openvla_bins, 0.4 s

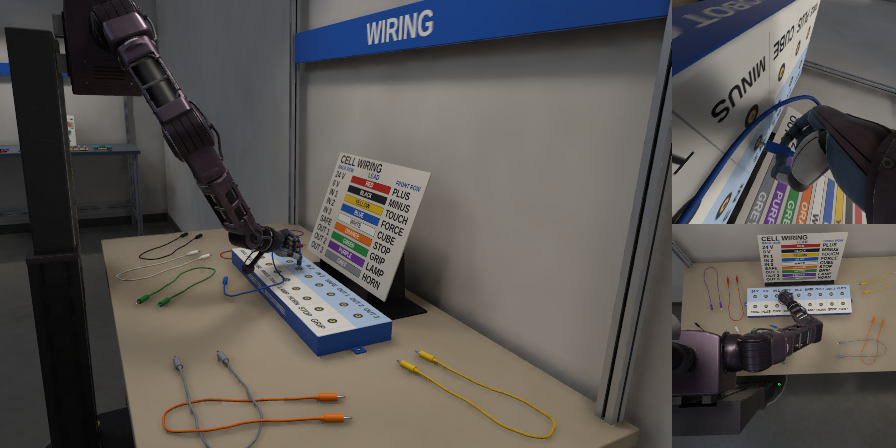R -89 87 1289, 85 43 31, -22 -25 94, 2, tips 13 27 91, 16 45 92, 6 38 52, -8 36 47, -18 35 43. Base. Camera 481, 3 -97 -25

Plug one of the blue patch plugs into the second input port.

127 135 127 128 128 128 0 128 128 128 128 128 128 128 128 128 128 128 128 128 128 128 128 128 128
